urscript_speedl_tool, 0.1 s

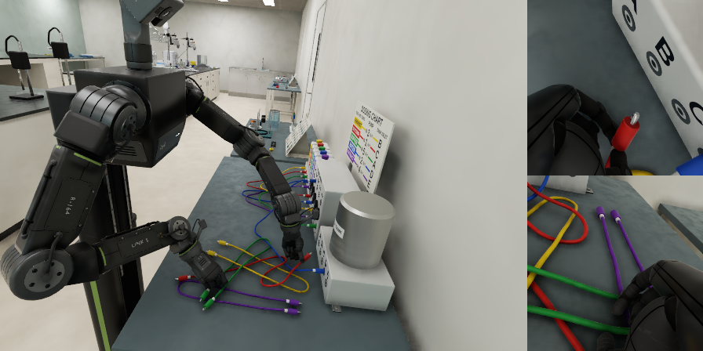R -78 621 607, 24 93 28, 74 0 -67, 11, tips 14 23 94, 14 56 95, 5 37 58, -9 35 51, -18 34 46. L 175 599 673, 28 65 -70, -5 -72 -69, 0, tips 14 -30 90, 17 -42 92, 6 -38 52, -9 -36 47, -18 -35 43. Base. Camera 628, 4 41 91, 100 -9 0

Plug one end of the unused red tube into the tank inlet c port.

speedl(in_tool([0.020, 0.019, 0.002, 0.00, 0.00, 0.00]), a=5) # right
rq_move(135) # right
set_thumb([0.004, -0.009, 0.001]) # right
set_index([0.000, 0.000, 0.000]) # right
set_middle([0.000, 0.000, 0.000]) # right
set_ring([0.000, 0.000, 0.000]) # right
set_little([0.000, 0.000, 0.000]) # right
speedl(in_tool([0.000, 0.000, 0.000, 0.00, 0.00, 0.00]), a=5) # left
rq_move(254) # left
set_thumb([0.000, 0.000, 0.000]) # left
set_index([0.000, 0.000, 0.000]) # left
set_middle([0.000, 0.000, 0.000]) # left
set_ring([0.000, 0.000, 0.000]) # left
set_little([0.000, 0.000, 0.000]) # left
set_base([0.000, 0.000, 0.00])
